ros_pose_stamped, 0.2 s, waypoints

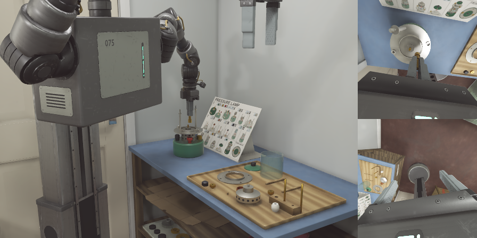R 555 -102 607, 0 0 -100, 0 -100 0, 110. L -123 786 215, 0 -1 -100, 83 -55 1, 6. Base. Camera 832 -853 639, -51 83 -23, 85 52 -2
right_pose: {position: {x: 0.5550, y: -0.1020, z: 0.6071}, orientation: {x: -1.000, y: 0.001, z: 0.001, w: 0.001}}
right_gripper: {position: 0.1100}
left_pose: {position: {x: -0.1226, y: 0.7860, z: 0.2148}, orientation: {x: 0.880, y: 0.474, z: -0.001, w: 0.003}}
left_gripper: {position: 0.0058}
base: {forward: 0.0000, left: 0.0000, turn_left: 0.000}

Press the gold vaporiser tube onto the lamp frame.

right_pose: {position: {x: 0.5552, y: -0.1023, z: 0.6070}, orientation: {x: -1.000, y: 0.001, z: 0.001, w: 0.001}}
left_pose: {position: {x: -0.1403, y: 0.8008, z: 0.2119}, orientation: {x: 0.880, y: 0.474, z: -0.001, w: 0.001}}
left_gripper: {position: 0.0000}
